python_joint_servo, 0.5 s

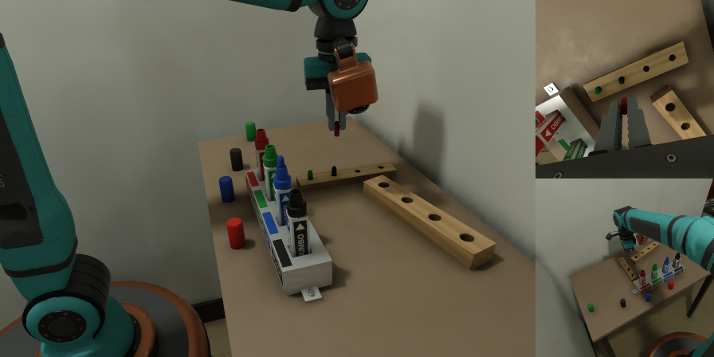R joints 9 -2 107 0 75 105, 622 -87 130, 0 0 -100, 91 -40 0, 9. Camera 266 -667 402, 29 82 -49, 92 -38 -9
arm.servo_j([0.153, -0.036, 1.872, -0.002, 1.302, 1.836])
arm.gripper.move(0.009)

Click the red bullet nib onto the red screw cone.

arm.servo_j([0.148, -0.242, 1.972, -0.002, 1.413, 1.840])
arm.gripper.move(0.000)
